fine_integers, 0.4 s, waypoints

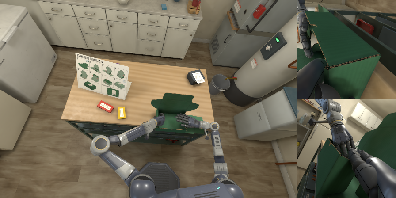R 496 -94 891, 0 64 -77, 26 74 62, 28, tips 50 105 74, 27 143 97, 4 154 102, -17 145 97, -40 123 85. L 540 111 916, 71 11 -70, 2 99 17, 23, tips 16 -33 124, 21 -72 125, 4 -69 125, -13 -66 122, -27 -68 109. Base. Camera 159 254 1972, 45 -6 -89, 5 -99 9
49616,-9370,89149,-3815,-28458,-10369,2812,4976,10532,7397,2670,14337,9672,437,15353,10166,-1714,14507,9712,-3975,12282,8509,53994,11120,91581,1043,23459,1917,2314,1555,-3266,12355,2081,-7220,12511,412,-6939,12460,-1288,-6556,12195,-2704,-6842,10900,0,0,0

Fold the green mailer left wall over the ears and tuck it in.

49603,-9336,87958,-4081,-27941,-9999,2812,5080,10471,7516,2707,14385,9659,430,15350,10171,-1706,14509,9708,-4257,11426,9390,54072,11065,91527,1021,23473,1941,27,1656,-4701,11905,2078,-6491,12341,412,-6553,12431,-1238,-6448,12096,-2703,-6800,10898,8,5,-2
